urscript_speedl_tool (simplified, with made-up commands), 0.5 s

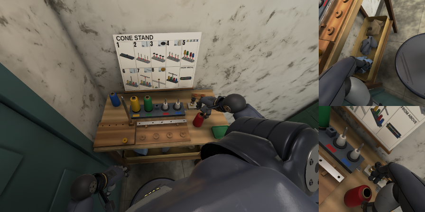R 233 536 373, 1 100 0, -25 0 97, 50, tips 15 15 125, 24 80 125, 6 80 125, -10 40 65, -21 39 59. L -199 682 56, -14 96 -24, -58 -28 -77, 96, tips 15 12 123, 21 -106 124, 4 -106 125, -13 -107 122, -28 -104 102. Base. Head -33 52. Camera 660, 0 79 61, 100 0 0

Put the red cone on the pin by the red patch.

right: speedl(in_tool([0.000, -0.003, 0.068, 0.00, 0.00, 0.00]), a=5)
right: rq_move(123)
right: set_thumb([0.000, -0.004, 0.000])
right: set_index([0.000, -0.002, 0.000])
right: set_middle([0.000, -0.004, 0.000])
right: set_ring([0.000, 0.000, 0.002])
right: set_little([0.000, 0.000, 0.000])
left: speedl(in_tool([0.000, 0.000, 0.000, 0.00, 0.00, 0.00]), a=5)
left: rq_move(0)
left: set_thumb([0.000, 0.000, 0.000])
left: set_index([0.000, 0.000, 0.000])
left: set_middle([0.000, 0.000, 0.000])
left: set_ring([0.000, 0.000, 0.000])
left: set_little([0.000, 0.000, 0.000])
set_base([0.000, 0.000, 0.000])
set_head([0.00, 0.00])
